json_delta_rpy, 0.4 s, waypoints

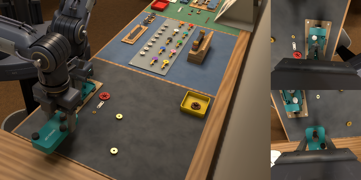R 582 22 73, 0 0 -100, 74 67 0, 57. L 424 98 32, 0 0 -100, -74 -67 0, 9. Base. Camera 1118 -32 643, -68 34 -65, 39 92 7

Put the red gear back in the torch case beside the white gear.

{"right": {"position": {"x": -0.1, "y": 0.2, "z": 0.3}, "rotation": {"roll": -0.1, "pitch": 0.0, "yaw": -0.1}, "grip": 0.49}, "left": {"position": {"x": 0.8, "y": 1.2, "z": 7.4}, "rotation": {"roll": -0.2, "pitch": 0.1, "yaw": 0.2}, "grip": 0.21}, "base": {"forward": 0.7, "left": -0.3, "turn_left": -0.1}}
